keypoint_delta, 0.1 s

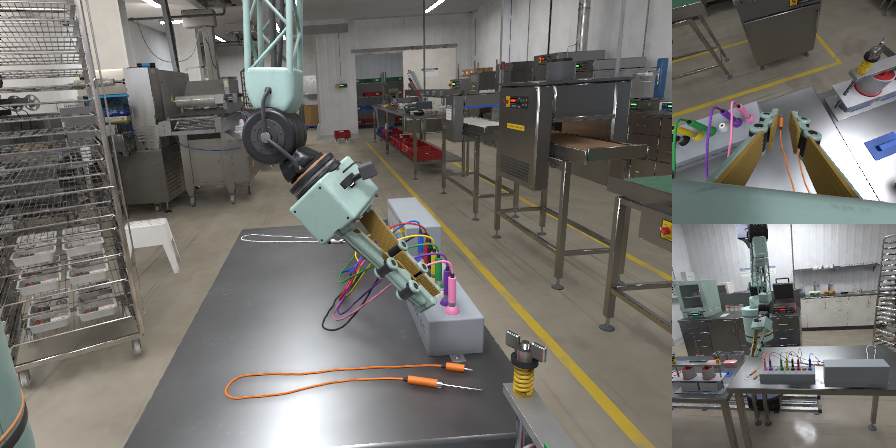R 119 320 701, 64 76 -14, -38 16 -91, 23. Base. Camera 473, -2 27 96, 100 6 0

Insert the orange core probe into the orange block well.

R484539500521477482523471480
